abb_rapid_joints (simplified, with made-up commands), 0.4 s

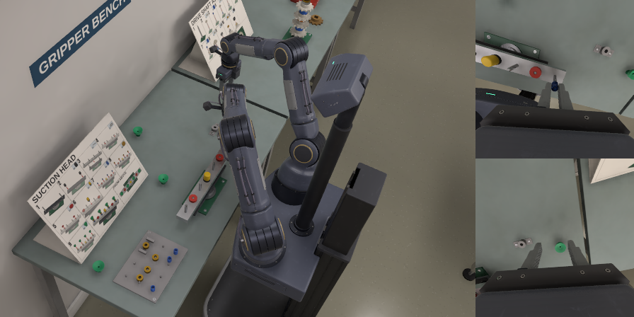R joints 3 30 -27 82 -6 62 -14, 482 -422 132, 0 -1 -100, -16 -99 1, 52. L joints -48 47 9 85 -20 66 78, 349 -154 160, 0 0 -100, 22 -98 0, 14. Torso joints 540. Base. Camera -67 1016 1571, 19 -60 -77, -90 -43 12
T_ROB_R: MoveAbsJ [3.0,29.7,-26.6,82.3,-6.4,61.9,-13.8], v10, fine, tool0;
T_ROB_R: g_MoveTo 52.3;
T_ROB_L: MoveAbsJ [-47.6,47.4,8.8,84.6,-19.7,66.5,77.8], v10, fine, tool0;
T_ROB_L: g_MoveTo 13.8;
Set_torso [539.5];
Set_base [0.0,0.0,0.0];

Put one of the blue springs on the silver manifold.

T_ROB_L: MoveAbsJ [-47.6,47.7,8.7,84.9,-19.8,65.9,77.9], v10, fine, tool0;
T_ROB_L: g_MoveTo 8.5;
Set_base [0.1,0.0,0.0];
